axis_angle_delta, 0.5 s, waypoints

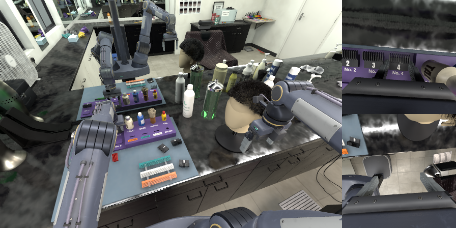R 261 -420 244, 0 0 -100, 0 -100 0, 110. L 684 115 40, 27 0 -96, 0 -100 0, 49. Base. Camera 52 -26 682, 71 -22 -67, -29 -96 0

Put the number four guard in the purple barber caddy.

right position: 0.0 0.0 0.0
left position: -0.1 0.0 -0.3; gripper: 6.4
base: 0.0 0.0 0.0
